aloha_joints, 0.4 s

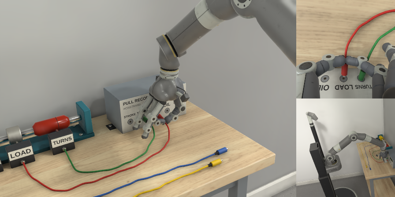R joints 10 51 3 75 -13 58 -109, 746 -85 35, 9 6 -99, 13 99 7, 0, tips 0 -12 158, 30 95 176, 0 9 160, -30 95 176. Torso joints 755. Camera -81 598 624, 73 -54 -42, -62 -78 -5
[0.182, 0.888, 0.045, 1.301, -0.219, 1.020, -1.899, 0.00, 0.000, -0.012, 0.158, 0.030, 0.095, 0.176, 0.000, 0.009, 0.160, -0.030, 0.095, 0.176, 0.755]

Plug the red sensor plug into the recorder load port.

[0.170, 0.961, 0.032, 1.168, -0.261, 1.140, -1.925, 0.00, 0.000, 0.008, 0.144, 0.030, 0.095, 0.176, 0.000, -0.023, 0.135, -0.030, 0.095, 0.176, 0.755]
